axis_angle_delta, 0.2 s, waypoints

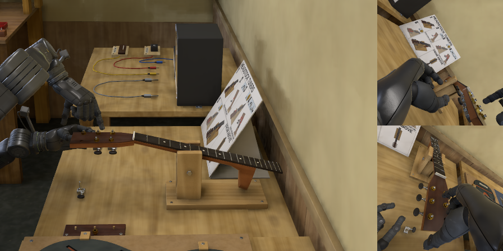R 465 55 229, 0 0 -100, 84 -54 0, 71, tips 15 -11 123, 15 105 124, 7 44 74, -10 41 66, -21 40 59. L 488 133 153, 57 -81 13, -81 -58 0, 14, tips 15 -27 124, 15 -67 126, 7 -44 74, -10 -40 66, -21 -39 60. Base. Camera 295 -1468 865, 28 88 -39, 96 -30 2

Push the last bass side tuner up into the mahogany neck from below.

right position: -2.3 0.4 0.3; rotation: 0.85 -0.48 0.22 3.7; gripper: 5.0; thumb: 0.0 1.6 0.1; index: 0.0 -1.1 0.2; middle: 0.0 0.0 0.0; ring: 0.0 0.0 0.0; little: 0.0 0.0 0.1
left position: 0.0 0.0 0.0; gripper: 1.3; thumb: -0.1 0.0 0.1; index: 0.0 0.0 0.0; middle: -0.1 0.0 -0.1; little: 0.0 0.0 0.0
base: 0.0 0.0 0.0
